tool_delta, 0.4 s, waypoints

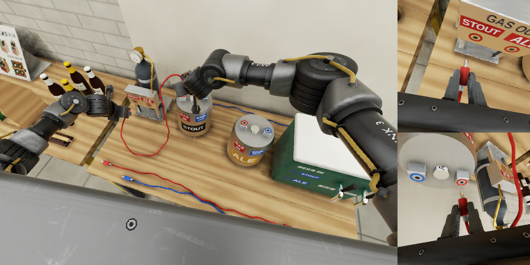R -57 534 532, -28 71 65, -90 4 -43, 16. L -345 701 526, 13 86 49, 97 -1 -24, 16. Base. Camera 1599, 0 86 51, 100 0 0

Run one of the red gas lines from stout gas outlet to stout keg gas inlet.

R489503526504492509485 L515498507497499506484
